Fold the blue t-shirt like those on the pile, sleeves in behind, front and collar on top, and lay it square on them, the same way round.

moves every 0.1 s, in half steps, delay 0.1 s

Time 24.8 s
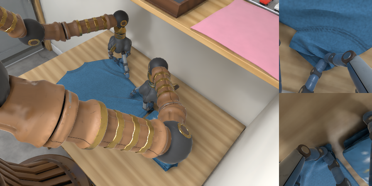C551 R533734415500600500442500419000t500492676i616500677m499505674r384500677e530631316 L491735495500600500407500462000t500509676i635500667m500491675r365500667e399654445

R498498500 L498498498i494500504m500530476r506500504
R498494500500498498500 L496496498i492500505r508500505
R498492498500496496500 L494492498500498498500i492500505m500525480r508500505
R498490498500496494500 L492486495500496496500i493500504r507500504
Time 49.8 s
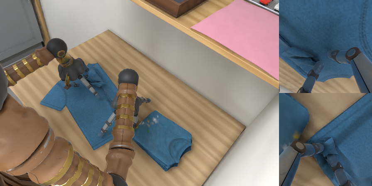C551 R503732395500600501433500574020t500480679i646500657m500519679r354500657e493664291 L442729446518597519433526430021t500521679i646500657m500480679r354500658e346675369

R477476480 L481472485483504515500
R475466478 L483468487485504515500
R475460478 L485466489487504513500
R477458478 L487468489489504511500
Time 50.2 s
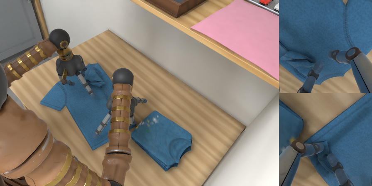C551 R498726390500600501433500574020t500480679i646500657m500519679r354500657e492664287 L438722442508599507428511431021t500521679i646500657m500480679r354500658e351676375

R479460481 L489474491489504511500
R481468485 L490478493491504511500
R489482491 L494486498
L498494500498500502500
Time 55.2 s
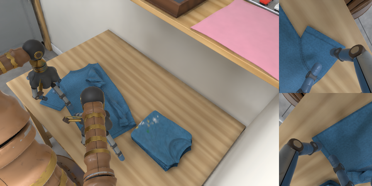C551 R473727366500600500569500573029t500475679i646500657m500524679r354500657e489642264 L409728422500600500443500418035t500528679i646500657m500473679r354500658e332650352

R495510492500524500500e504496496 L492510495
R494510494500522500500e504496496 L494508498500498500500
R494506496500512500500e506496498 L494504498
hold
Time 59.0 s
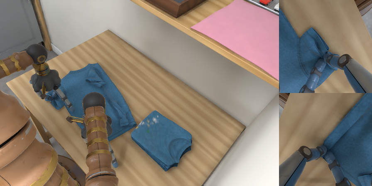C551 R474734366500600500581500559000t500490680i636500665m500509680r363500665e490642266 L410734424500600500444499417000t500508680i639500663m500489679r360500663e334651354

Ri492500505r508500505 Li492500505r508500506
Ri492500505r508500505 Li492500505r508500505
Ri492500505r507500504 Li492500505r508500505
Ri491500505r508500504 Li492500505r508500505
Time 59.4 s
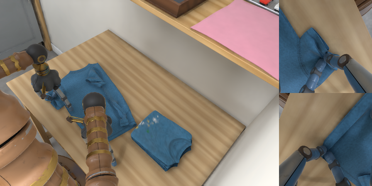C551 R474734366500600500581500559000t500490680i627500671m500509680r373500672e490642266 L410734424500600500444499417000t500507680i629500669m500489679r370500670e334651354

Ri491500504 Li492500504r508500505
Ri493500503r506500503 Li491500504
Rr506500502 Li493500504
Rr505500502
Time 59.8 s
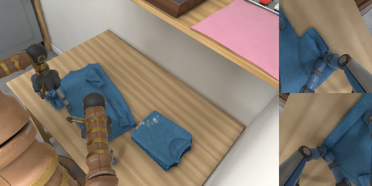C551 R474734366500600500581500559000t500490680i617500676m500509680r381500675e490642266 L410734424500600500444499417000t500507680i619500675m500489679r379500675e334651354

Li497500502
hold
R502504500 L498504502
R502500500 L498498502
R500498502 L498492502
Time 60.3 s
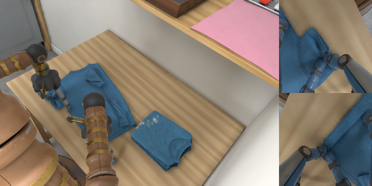C551 R474734366500600500581500559000t500490680i616500677m500509680r385500677e490642266 L410734424500600500444499417000t500507680i616500677m500489679r379500675e334651354

R500494502 L498488500
R498492500 L500484500
R498490500500502502500 L502482502500502500500
R500490500498502504500 L504480504498504500500
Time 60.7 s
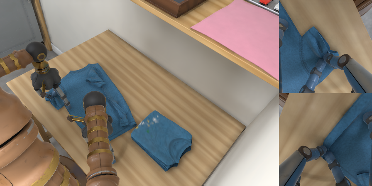C551 R475733366500600500581501559000t500490680i616500677m500509680r385500677e490642266 L410731424500600500444500417000t500507680i616500677m500489679r379500675e334651354

R500492502496502506500 L506480504498504502500
R502492504496504506500 L510480507498504502500
R502492504496504506500 L511478509496506502500
R502492504495504508500 L513476511496508504500
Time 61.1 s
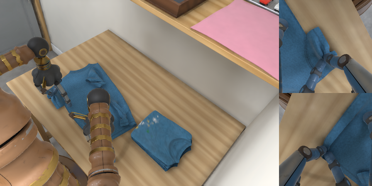C551 R475731367495600497582506557000t500490680i616500677m500509680r385500677e490643267 L412727425499600498441498419000t500507680i616500677m500489679r379500675e336652356

R504490504493504508500 L513474513496508504500
R506490504493504508500 L517474513494508504500
R506492504493506510500 L521474515494508506500
R508494505493506510500 L523476518494508506500
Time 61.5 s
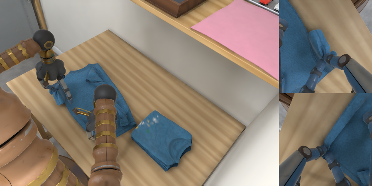C551 R476729368489599493583513554000t500490680i616500677m500509680r385500677e489644270 L416721428495600495436493423000t500507680i616500677m500489679r379500675e340655363

R508494507493504510500 L523480518492510505500
R506494506493504512500e486512523 L523484518492510505500
R506496504493504512500 L521486517494508506500
R508498505493504510500 L521488517494508506500
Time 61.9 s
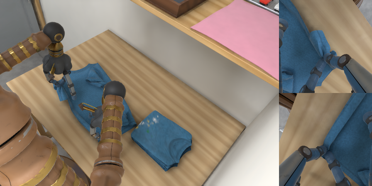C551 R478728369480597488584524550000t500490680i616500677m500509680r385500677e487646274 L421717432490599490431486429000t500507680i616500677m500489679r379500675e347658372

R506498506493504510500 L523490518494510506500
R502498504495504508500 L515492511496506504500e532506524
R502498502498502504500 L504498502498502504500e524502500
L500500498498502502500e521500489
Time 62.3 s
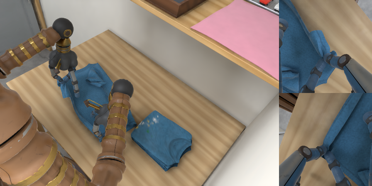C551 R479728370473595485583531546000t500490680i616500677m500509680r385500677e485648278 L425715435486598487428481433000t500507680i616500677m500489679r379500675e354659379

L502498500e523498490
R500500500498502502500 L502498502e523498490
L504498504500502500500e525498492
L502498506e525498490
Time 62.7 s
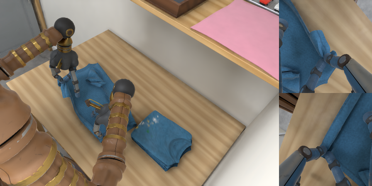C551 R479728370471594484583533545000t500490680i616500677m500509680r385500677e485648279 L426715435485598486428479434000t500507680i616500677m500489679r379500675e359659377

R500498502500500502500 L496502502500502502500e525498482
L492506495e528496474
L494504496500500502500e532494472
R500498500498500502500 L500498498e540492475
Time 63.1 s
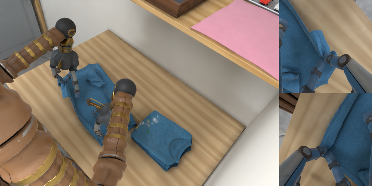C551 R480727370470594484583534545000t500490680i616500677m500509680r385500677e485649279 L426715436484598485427478435000t500507680i616500677m500489679r379500675e365658372

L508494505500502500500e543492481
R498500500500502502500 L513492509e547490485
R500500500498502504500 L515492513500504500500e544492497
R502500502496502506500 L513496511498504502500e536496506
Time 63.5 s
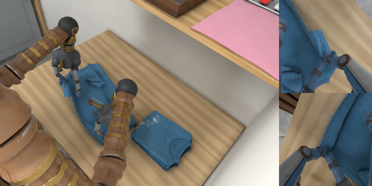C551 R480727370468593483582536544000t500490680i616500677m500509680r385500677e485649280 L428714437483597485427477436000t500507680i616500677m500489679r379500675e374657367

R502498504498502506500 L511498509498504504500e542494505
R502498504498502506500 L511498509498504504500e546490497
L506498506e528492498
Le508498499
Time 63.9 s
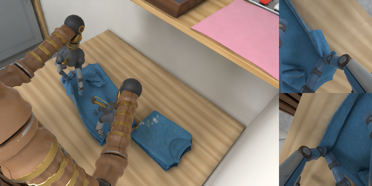C551 R481727371464591481581541542000t500490680i616500677m500509680r385500677e484650283 L431714439480596483426473439000t500507680i616500677m500489679r379500675e383655367

hold
hold
hold
hold
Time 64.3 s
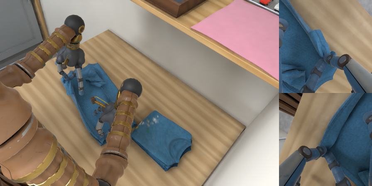C551 R481727371464591481581541542000t500490680i616500677m500509680r385500677e484650283 L431714439480597483425474439000t500507680i616500677m500489679r379500675e384655367

hold
hold
hold
hold
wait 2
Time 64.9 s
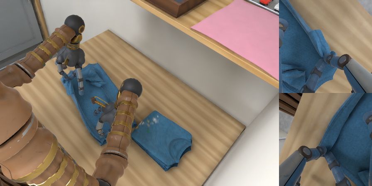C551 R481727371464591481581541542000t500490680i616500677m500509680r385500677e484650283 L431714439480597483425474439000t500507680i616500677m500489679r379500675e384655367

hold
hold
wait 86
R500500502498502504500 L508498507504504494500
R502502502495502508500e515496517 L517500513507504490500
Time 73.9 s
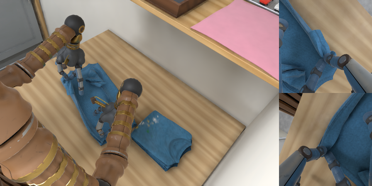C551 R481727371464591481581541542000t500491680i616500677m500509680r385500677e484650283 L431714439480597483425474439000t500507680i616500677m500489679r379500675e384655367

R504502504495502510500e525492518 L517502515507504490500
R506502504495502510500e525492518 L517502515507504490500
R504502504495502508500e523492518 L519504513507504490500
R502500504497502508500e523490516 L517504513507504490500
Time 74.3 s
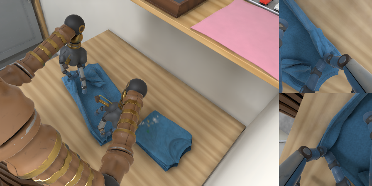C551 R482728372457588478579548539000t500491680i616500677m500509680r385500677e488649287 L436714443486598489422482440000t500507680i616500677m500489679r379500675e384655367

R502500502497504508500e523490516 L515504513507506492500
R504502502497504508500 L515506513504506494500
R504502504495502510500e515494519 L515508513502504494500
R502502504495502510500 L515508513502504496500
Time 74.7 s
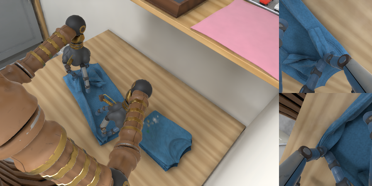C551 R483728372451584477576554536000t500491680i616500677m500509680r385500677e492647290 L440716446491599493419489443000t500507680i616500677m500489679r379500675e383655368

R502502502497502508500 L515510513502504496500
R502502502497502508500 L515512513502504496500
R502502502495502508500 L515512511502504496500
R502502502496504506500 L513512511502504496500
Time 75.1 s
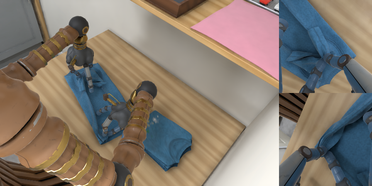C551 R484729373445580475573560533000t500491680i616500677m500509680r385500677e494646294 L445718449493600495417491445000t500507680i616500677m500489679r379500675e383656373

R502504502498504506500 L511512511502506498500
R502504502497502508500 L509512509
R502502502497500508500 L508512507500504498500
R502500502497500508500 L508512507498504500500
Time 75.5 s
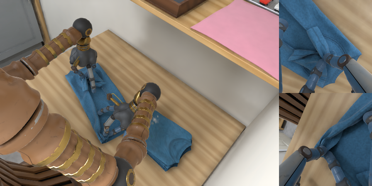C551 R484730374440576474570565529000t500491680i616500677m500509680r385500677e495646297 L448721451493600496415492448000t500507680i616500677m499489679r379500675e383657376

R502502502498502506500 L506512506498504502500
R500502502498502506500 L506512506498504504500
R502500500498502506500 L506512504498504504500
R502502500495502508500 L506510504498502506500e546486495
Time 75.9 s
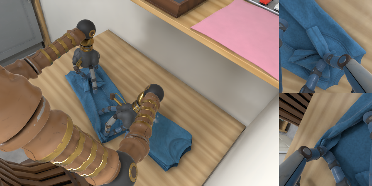C551 R485730374435572473566570528000t500491680i616500677m500509680r385500677e496645301 L450724453491599494413489451000t500507680i616500677m499489679r379500675e386656379

R502502502495500508500 L504510504497502508500e565478484
R502500502498500506500 L504508502495502508500e569474483
L502504500e545482489
hold
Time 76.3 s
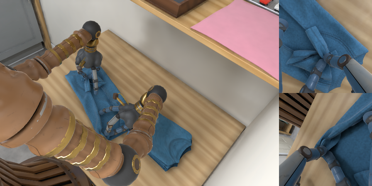C551 R486731375431567472562574525000t500491680i616500677m500509680r385500677e498644305 L451727454485599491413483453000t500507680i615500677m499489679r379500675e398652377

hold
hold
hold
R498500500
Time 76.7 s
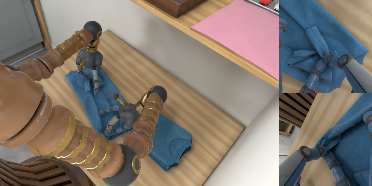C551 R486731375431567472562574525000t500491680i616500677m500509680r385500677e498644305 L451727454485598491413483453000t500507680i615500677m499489679r379500675e399652376

R500500500 L498500500
R502500502 L498500500502502498500
R506498504500498502500 L498500500502502496500
R508498507 L498502502502500496500
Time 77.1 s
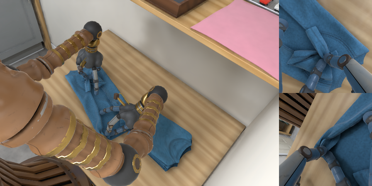C551 R486731375431567472562574525000t500491680i616500677m500509680r385500677e498644305 L451727454485599492413483454000t500507680i615500677m499489679r379500675e398652376

R508498507498498502500 L498502502502498496500
R510498507 L498502500502500496500
R512498507500498500500 L498500502502500494500
R510498507500498502500
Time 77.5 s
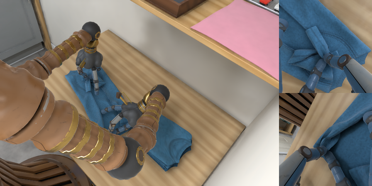C551 R489731376430565470560576525000t500491680i616500677m500509680r385500677e501642309 L452728454488599494413487453000t500507680i615500677m499489679r379500675e396652376

R508498507500498502500 L498498500500500496500
R506498506
R504498504
hold
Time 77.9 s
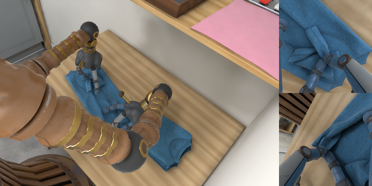C551 R491731378430564469559577526000t500491680i616500677m500509680r385500677e503640313 L452728454491599495412489453000t500507680i615500677m499489679r379500675e395653375

hold
R498500498
hold
hold
Rr499500500 Lt500490494
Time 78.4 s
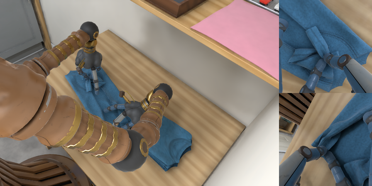C551 R491731378430564469559576526000t500491680i616500677m500509680r385500677e503640313 L452728454491599494412489453000t500507680i615500677m499489679r379500675e395653375

Rt500506496i507500497m500491494r492500496 Lt500496496i508500496m501509494r494500496
Rt500495498i517500491m500504497r483500491 Lt500507498i519500490m501497497r483500489
R498496500t500487500i522500487m500512499r478500487 Lt500515500i522500487m501489500r482500488
Rt500486500m500514500r481500487 Lt500515500i516500489m500487501r484500489
Rt500491501i515500489m500511502r485500489 Lt500509501i510500492m500490502r489500491
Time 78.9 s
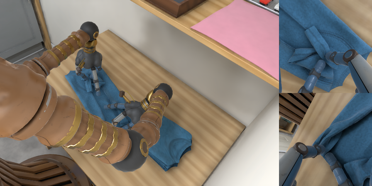C551 R491731378430564469559576526014t500482678i635500667m500515677r365500667e503640313 L452728454491599494412489453015t500518678i635500667m500484677r363500665e395653375

Li509500492m500496501r493500494
Rm500507503
Rm500508503
R496500498t500501500m499509504 Lt500499500
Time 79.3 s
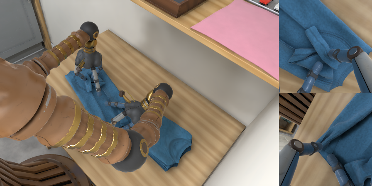C551 R491730378430565469559576526022t500477679i645500658m500518677r354500658e503640313 L452728454491599494412489453027t500524679i645500658m500477679r355500658e395653375

R496498498m499510504
R494496498m499510504 L498498500502500498500
R494496496498498502500m499510504
R494494496 L496498498
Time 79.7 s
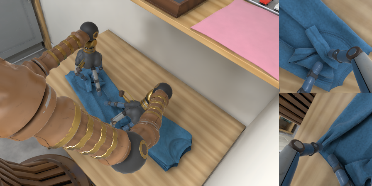C551 R491730378430565469559576526025t500477679i646500658m500522679r354500658e503640312 L452728455491600495412490453026t500523679i646500657m500477679r354500658e395653375

R494494496 L496498498500500498500
R494496496500500500500 L498496500502500496500
R496494498m499504501 L498494500502500496500
R500492502500500496500m499503500 L496492500502500496500
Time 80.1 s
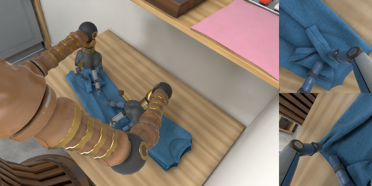C551 R491729377430564469559576526030t500477679i646500658m500527681r354500658e502641312 L452727455493600496412492453026t500523679i646500657m500477679r354500658e393653374

R504492506503500492500m499501500 L496492500502500496500
R507490509505500488500m500497499 L494488498502498496500
R509486511507500486500m501495499 L492484495502496496500
R511482513509500481500m501495499e508498476 L492482493502496496500
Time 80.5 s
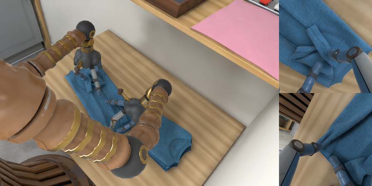C551 R492727379435570470564571529030t500477679i646500658m499527680r354500658e503641309 L452725454496600498412496452026t500523679i646500657m500477679r354500658e391654373

R511480517512500477500m500497499e508498470 L490482493500496496500
R511476517512498475500 L489482491500496496500
R511474517512496473500m500499499 L489482491502496496500
R509474517514496473500 L487484489502496498500
